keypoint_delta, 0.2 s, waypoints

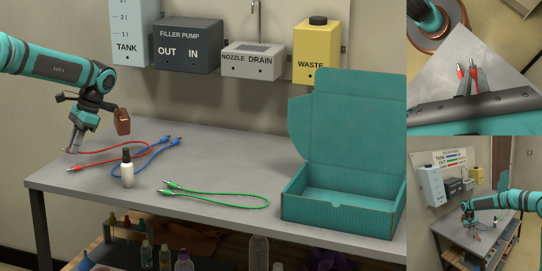R -401 754 1810, -38 90 -21, -48 0 88, 14. Base. Camera 809, -1 37 93, 100 2 0

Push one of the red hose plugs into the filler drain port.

R502472501501505520518506497 B500500500
